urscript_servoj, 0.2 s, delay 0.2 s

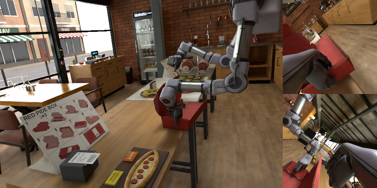R joints 19 -2 100 75 -97 -63, 480 -26 1098, 0 61 -79, 0 79 61, 0, tips 21 44 80, 20 47 125, 5 43 74, -11 40 66, -27 37 59. L joints -1 10 91 48 -86 -90, 380 230 842, 7 -2 -100, -3 100 -2, 25, tips 14 -27 124, 22 -67 125, 5 -68 125, -12 -43 56, -28 -39 51. Torso joints 616. Base. Camera -37 1245 1339, 51 -82 -27, -86 -50 -11
servoj([0.3255, -0.0281, 1.7385, 1.3078, -1.6971, -1.0967]) # right
rq_move(255) # right
set_thumb([0.021, 0.044, 0.080]) # right
set_index([0.020, 0.047, 0.125]) # right
set_middle([0.005, 0.043, 0.074]) # right
set_ring([-0.011, 0.040, 0.066]) # right
set_little([-0.027, 0.037, 0.059]) # right
servoj([-0.0097, 0.1793, 1.5949, 0.8431, -1.5032, -1.5756]) # left
rq_move(188) # left
set_thumb([0.014, -0.027, 0.124]) # left
set_index([0.022, -0.067, 0.125]) # left
set_middle([0.005, -0.068, 0.125]) # left
set_ring([-0.012, -0.043, 0.056]) # left
set_little([-0.028, -0.039, 0.051]) # left
set_torso([0.616])
set_base([0.000, 0.000, 0.0000])

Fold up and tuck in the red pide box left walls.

servoj([0.2708, -0.0200, 1.8136, 1.3413, -1.7449, -1.0884]) # right
set_index([0.020, 0.047, 0.124]) # right
set_middle([0.005, 0.044, 0.074]) # right
servoj([-0.0276, 0.1544, 1.6162, 0.8094, -1.4730, -1.5273]) # left
rq_move(229) # left
set_thumb([0.019, -0.061, 0.110]) # left
set_index([0.021, -0.049, 0.119]) # left
set_middle([0.005, -0.050, 0.117]) # left
set_little([-0.028, -0.040, 0.050]) # left
set_base([0.000, 0.000, -0.0001])
